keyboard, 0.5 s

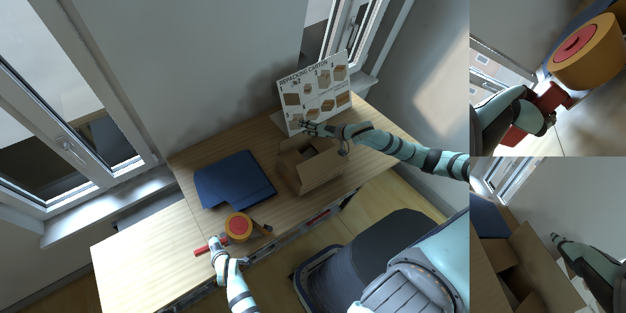R 270 794 602, -23 95 21, -70 -31 64, 24, tips 47 87 62, 23 120 82, 4 129 85. L -144 956 221, -20 97 11, 45 19 -88, 0, tips 14 -36 100, 17 -45 105, 5 -39 102. Base. Camera 983, -6 83 55, 100 7 0

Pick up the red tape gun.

L> a6 r16 w10 i6 j12 thumb 0 -1 -1 index 0 -1 0
